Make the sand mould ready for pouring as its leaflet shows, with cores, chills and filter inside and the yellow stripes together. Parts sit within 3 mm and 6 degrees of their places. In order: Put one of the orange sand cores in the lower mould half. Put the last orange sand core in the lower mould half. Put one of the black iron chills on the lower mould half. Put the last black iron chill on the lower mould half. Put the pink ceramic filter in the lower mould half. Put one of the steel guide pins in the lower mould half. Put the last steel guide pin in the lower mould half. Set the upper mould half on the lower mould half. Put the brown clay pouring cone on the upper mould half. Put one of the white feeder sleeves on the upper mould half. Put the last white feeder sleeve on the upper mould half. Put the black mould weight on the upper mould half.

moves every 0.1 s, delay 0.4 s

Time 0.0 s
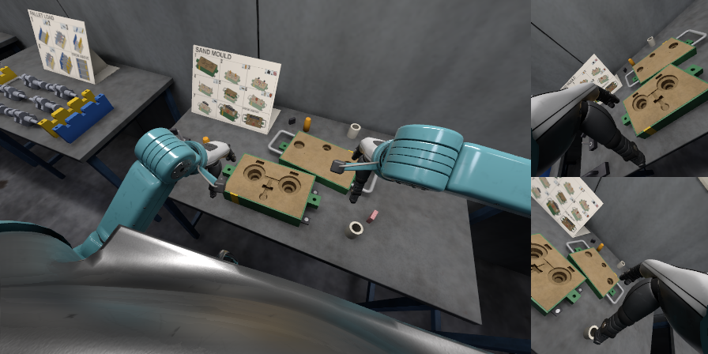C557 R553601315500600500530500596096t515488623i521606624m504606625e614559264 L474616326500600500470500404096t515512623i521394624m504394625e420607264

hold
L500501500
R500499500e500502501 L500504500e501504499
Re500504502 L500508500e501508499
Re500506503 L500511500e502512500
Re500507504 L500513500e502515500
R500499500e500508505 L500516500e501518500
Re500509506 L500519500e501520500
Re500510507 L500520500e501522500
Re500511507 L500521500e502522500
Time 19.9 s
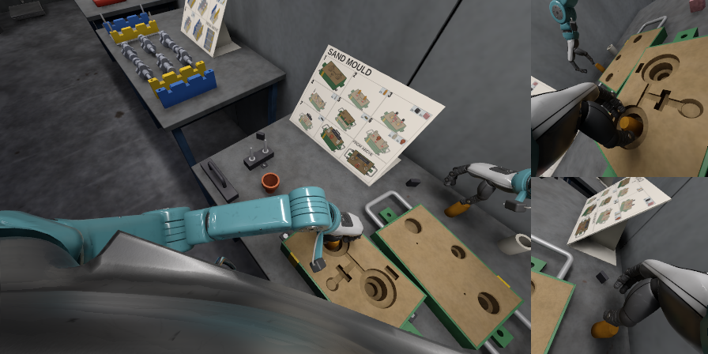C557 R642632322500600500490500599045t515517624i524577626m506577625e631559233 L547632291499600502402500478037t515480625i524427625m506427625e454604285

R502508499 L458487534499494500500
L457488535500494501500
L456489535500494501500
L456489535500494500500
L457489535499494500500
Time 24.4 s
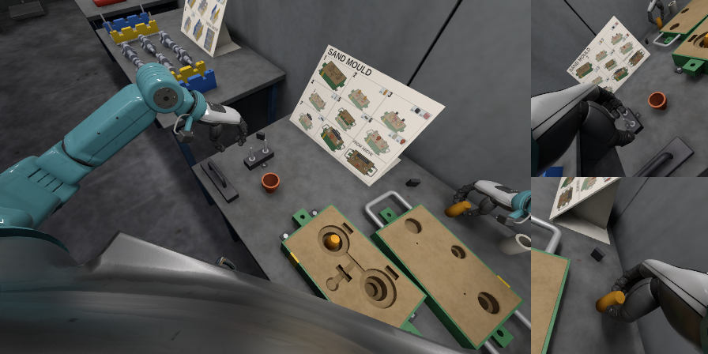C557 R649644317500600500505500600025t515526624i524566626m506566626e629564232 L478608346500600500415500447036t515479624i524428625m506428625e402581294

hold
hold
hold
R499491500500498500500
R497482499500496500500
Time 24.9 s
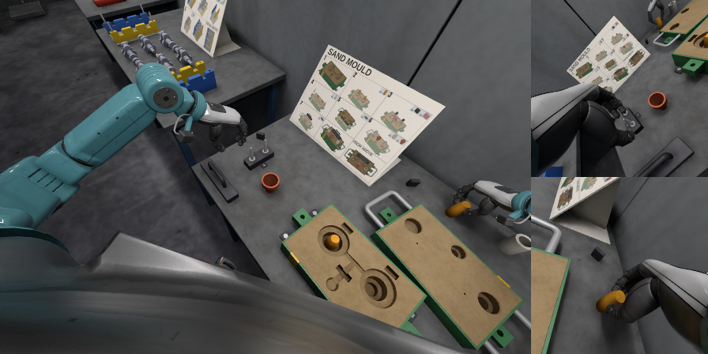C557 R649644317500600500505500600022t515528624i524565625m506565625e629564232 L478608346500600500415500447036t515479624i524428625m506428625e402581294

R491474494500492500500
R483471488500488500500
R473472481500484500500
R465475476500482501500
R458480472499481501500
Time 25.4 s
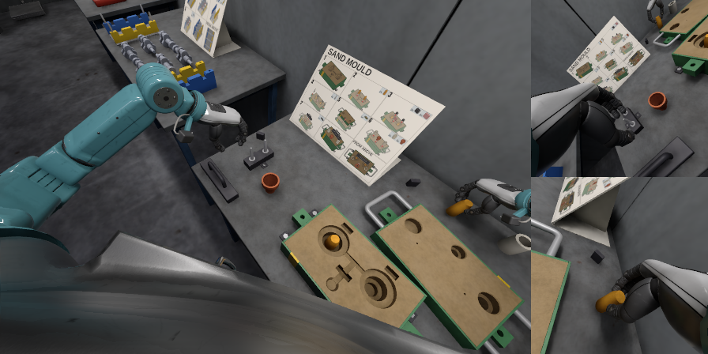C557 R648639317500600500501500600022t515528624i524565625m506565625e631561229 L478608346500600500415500447036t515479624i524428625m506428625e402581294

R455483470499480501500
R453487468500480500500
R453488468500480501500
R452489468500480501500
R452489469499479501500
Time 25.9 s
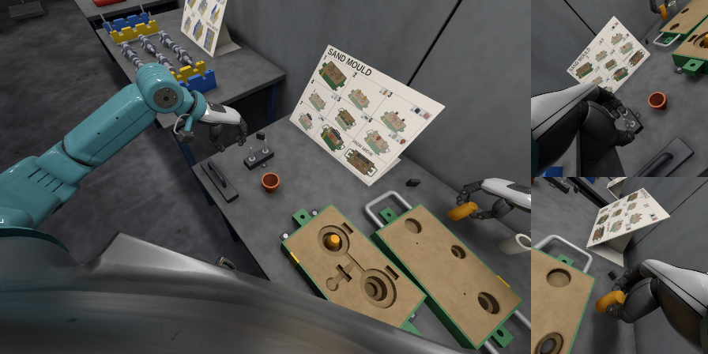C557 R634627307500600500475500597022t515528624i524565625m506565625e634554218 L478608346500600500415500447036t515479624i524428625m506428625e402581294

R452489469499479500500
R453490468499480501500
R453490468500480501500
R452491468500480501500
R452493468499480500500
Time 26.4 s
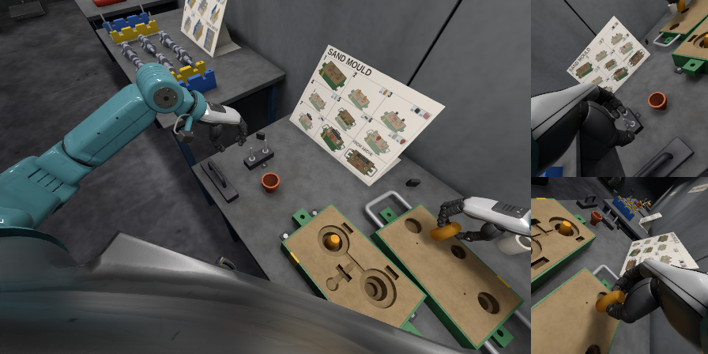C557 R607620289501600500439500580022t515528624i524565625m506565625e635546205 L478608346500600500415500447036t515479624i524428625m506428625e402581294

R453497469499480500500
R458502472499482501500
R464509476500484501500
R474518483500486501500e500512513
R484525489500489500500
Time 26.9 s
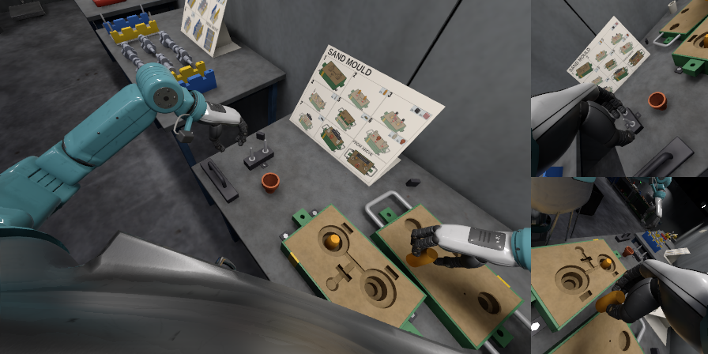C557 R586616274501600500418500557022t515528624i524565625m506565625e635543202 L478608346500600500415500447036t515479624i524428625m506428625e402581294

R493530496500494500500 L500501500
R497533498
R500527500
R501518500
R501509500500500500500
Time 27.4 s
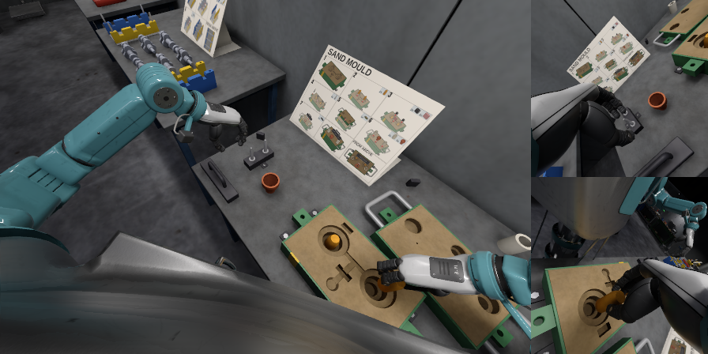C557 R569624263500600500405500531022t515528624i524565625m506565625e635550207 L478608346500600500415500447036t515479624i524428625m506428625e402581294

hold
hold
hold
R500500500
R499502500
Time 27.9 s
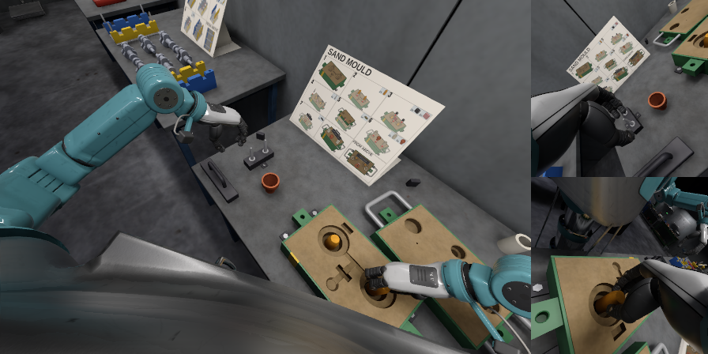C557 R569634263500600500405500530022t515528624i524565625m506565625e634554209 L478608346500600500415500447036t515479624i524428625m506428625e402581294

R499504500501500499500
R499504500
R499504500
R500504500
R500505500
R500505500
R500505500
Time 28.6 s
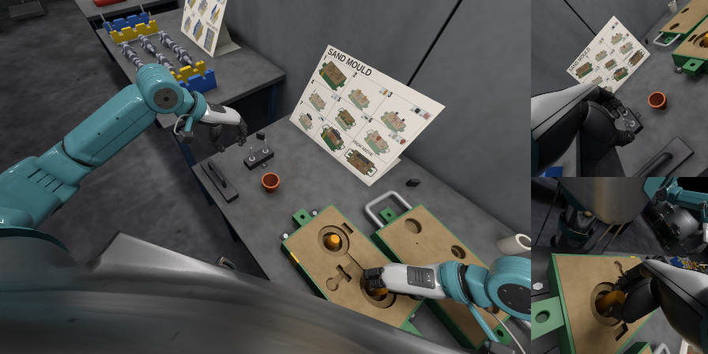C557 R569636263501600501405500530022t515528624i524565625m506565625e634555210 L478608346500600500415500447036t515479624i524428625m506428625e402581294

R500505500
R500506500
R500506500
R500504500
hold
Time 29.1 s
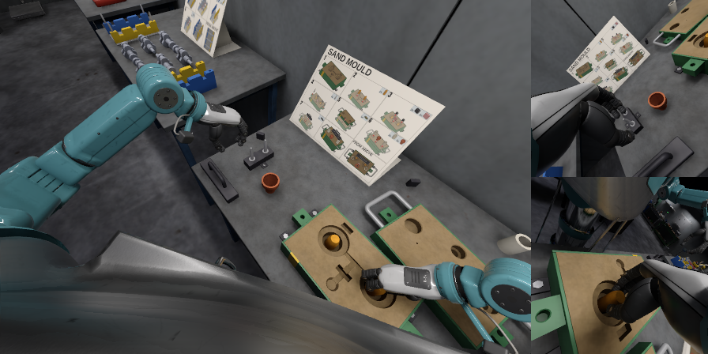C557 R569639263501600501405500530022t515528624i524565625m506565625e634557211 L478608346500600500415500447036t515479624i524428625m506428625e402581294

hold
Rt500510498i500495499m500495498
Rt501500500i500499500m500499500
Rt500499500i500501500m500501500
Rt500499500i499502500m500502500
Rt500499500i499502500m500502500
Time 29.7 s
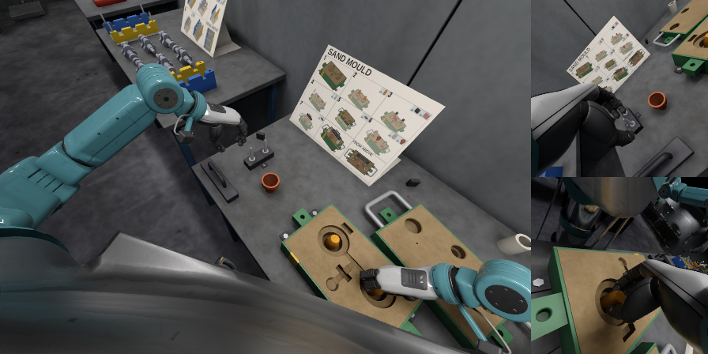C557 R569640263501600501405500530022t515528624i524565625m506565625e633558211 L478608346500600500415500447036t515479624i524428625m506428625e402581294

Rt500498500i500503500m500503500
Rt500495500i500505500m500506500
Rt500496500
Rm500505500
Rt500495501i501504500m500505500
R500496500m500505500 L501500504500498500500t500499500i500501500m500501500
R500488500t500494501i501504500m500506501 L504500511500496500500t500494499i500502500m500502500
R501478501500501500500t500498500i500501500m500502500 L508500523500493500500t500498500
R502470503500503500500t500501500i500499500m500499500 L513500535500489500500t500497500
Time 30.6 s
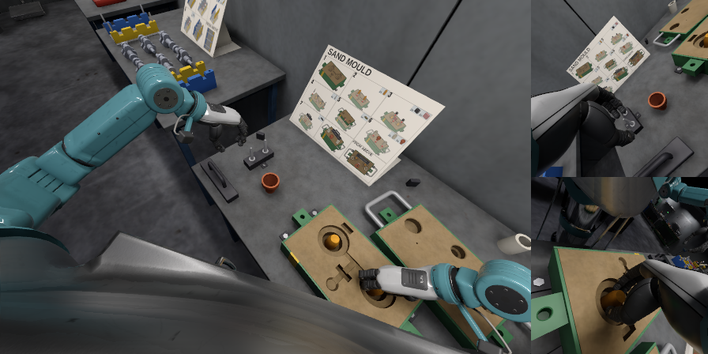C557 R569640263501600501405500530031t515524624i523570625m506569625e633558211 L478608346500600500415500447036t515479624i524428625m506428625e402581294

R507467510500507500500t500506500i500495500m500495500 L516500544500486500500t500490498i499505499m500505499
R516466522500512500500 L518500548500484500500t500499500i500501500m500501500
R523468532500515500500t500501500i500499500m500498500 L518500550500483500500t500493498i500504499m500504499
R528471537500517500500t500506499i499497500m500497500 L518500551501483500500t500505501i500500501m500500501
R529473540500518501500t500501500i500499500m500498500 L518500550501484500500
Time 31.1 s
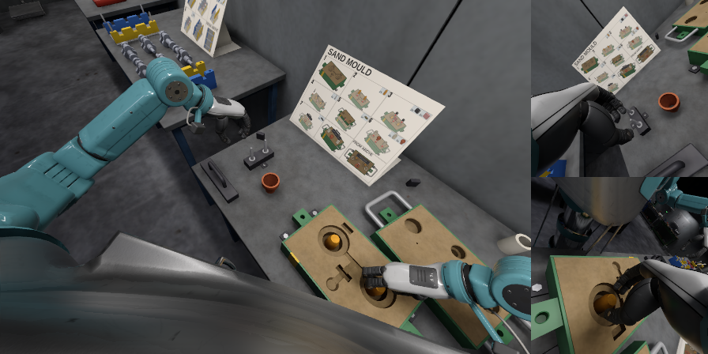C557 R569630264501600501406500533038t515520625i524573625m506574625e635552208 L482608357500600500423500436030t516475624i524430625m506430625e412583301

R530473541500518500500t500505499i500497499m500498499 L518499549501485501500
R530474541500518500500t500499500i501500500m500499500 L516499544501486501500
R530474541500518500500i500501500 L513500537502488500500
R530474540500518500500 L510500528502491500500
R529474539501517500500 L507500519501494500500
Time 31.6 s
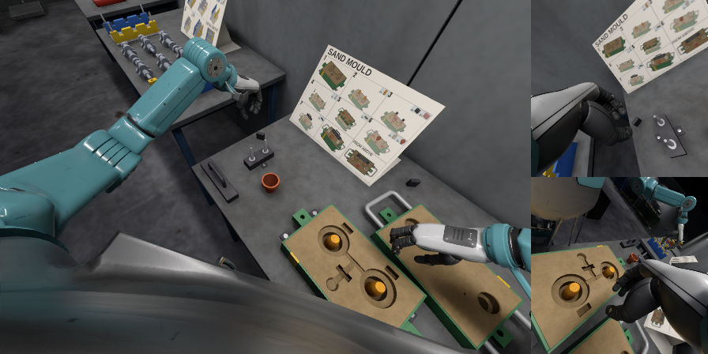C557 R582615281501600501419500559027t515526624i524568625m506569625e635547209 L491608382500600499444499417026t515474624i523432626m506432625e433578313

R526477536501515500500e500498519 L504500512501496500500
R523481531500513499500
R517485523500511499500m500501500
R511489516500508500500
R507494509501504500500
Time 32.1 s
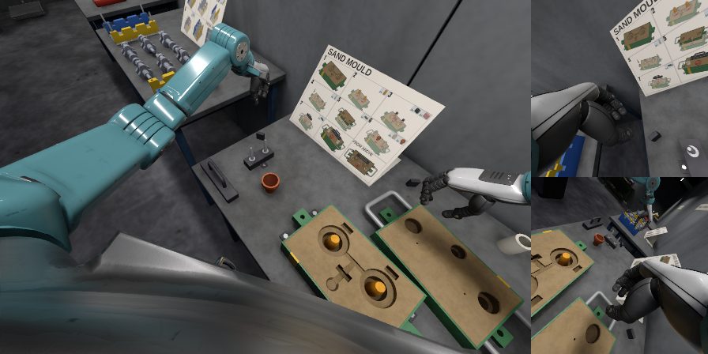C557 R597601302500600500441500581028t515526624i524569625m506568625e635548217 L497608398500600499459499409027t515475624i523432626m506432626e446571318

R503497504
hold
R500500500
hold
hold
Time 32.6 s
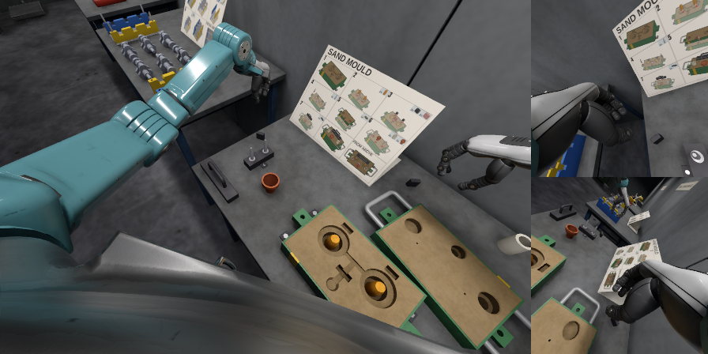C557 R604595312501600500453500588028t515526624i524569625m506569625e635547222 L497608398500600500460500409027t515475624i523432626m506432626e446571318

hold
hold
R500501499
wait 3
R500502500 L500502500
R500508500e500513501 L500508500e502511500
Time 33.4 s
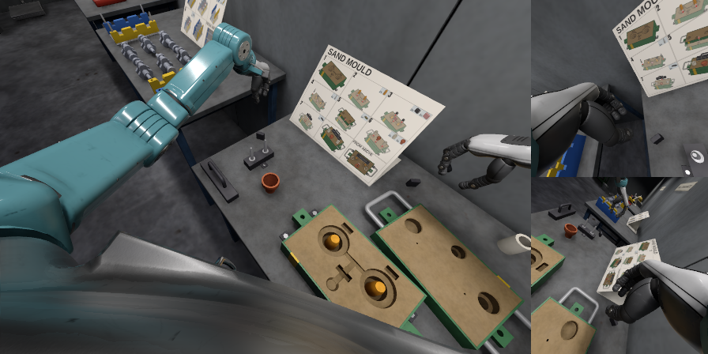C557 R604596312501600500453500588028t515526624i524569625m506569625e635547222 L497608398500600500459500409027t515475624i523432626m506432626e446571318

R501516500e499526501 L500517500e504522500
R500524500499500500500e499533502 L500525500e504529499
R500527501e499532502 L500527501e504528499
R500523501e500527501 L500523500e502526500
R500521500e500525501 L500522500e501525501
R500520500e501524501 L500520500e501525502
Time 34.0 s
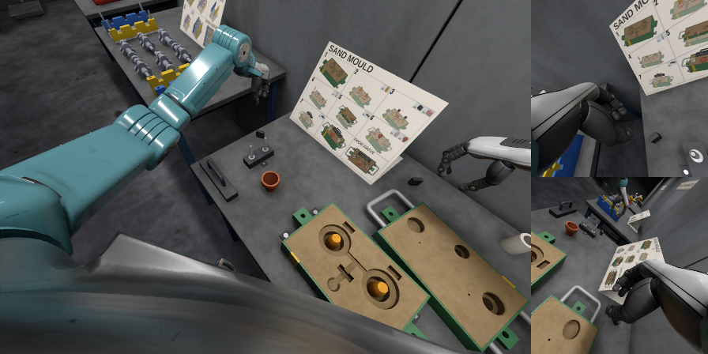C557 R604597310501600500453500588028t515526624i524569625m506569625e635551221 L496609397500600500459500409027t515475624i523432626m506432626e447574316

R500520500e501525501 L501520500499500500500e501525502
R500520500e501526501 L501520500e501527502
R500522500e501528501 L500521500e501529501
R500518500e501527501 L499518500e501529501
R500510500e501522501 L500509500501500500500e501522502
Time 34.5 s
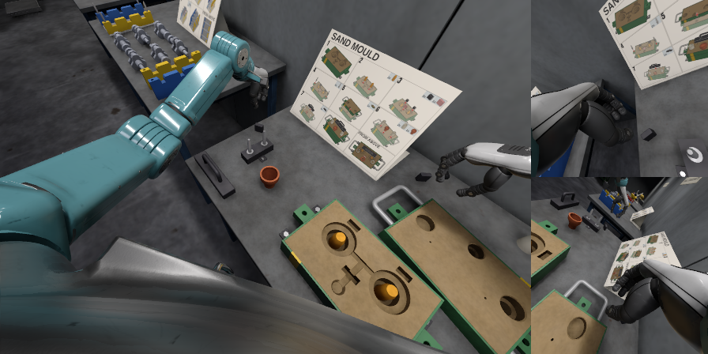C557 R603598308501600500453501588028t515526624i524569625m506569625e634552219 L496611395500600500459500409027t515475624i523432626m506432626e447575314

R500503499e500512500 Le501511501
hold
hold
hold
hold
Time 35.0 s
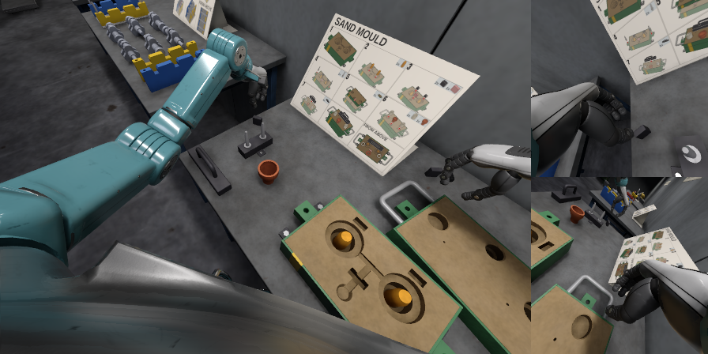C557 R602595305501600500453500588028t515526624i524569625m506569625e633556216 L495607392500600500460500409027t515475624i523432626m506432626e446579312

L500507500
L499514500
L499521500
L500523500
L500520500
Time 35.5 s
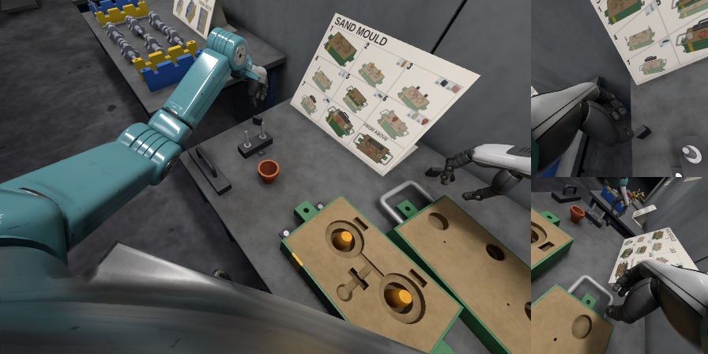C557 R602595305501600500453501588028t515526624i524569625m506569625e633556216 L495608392500600500460500409027t515475624i523432626m506432626e447579312

L500514500
L500507500
hold
hold
hold
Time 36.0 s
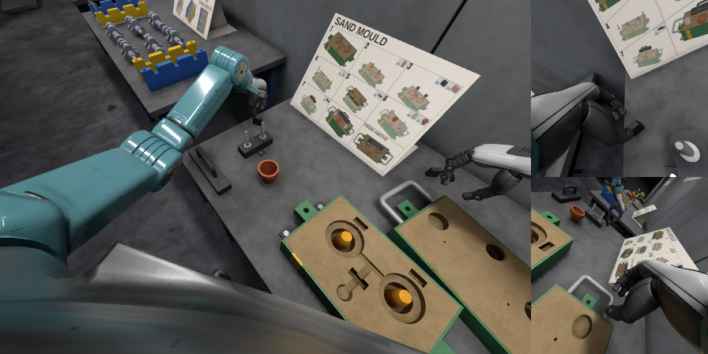C557 R602595305501600500453501588028t515526624i524569625m506569625e633556216 L495617392500600500460500409027t515475624i523432626m506432626e447582310

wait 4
L500506501
L500513501
L501516500
L501514500
L500508500
hold
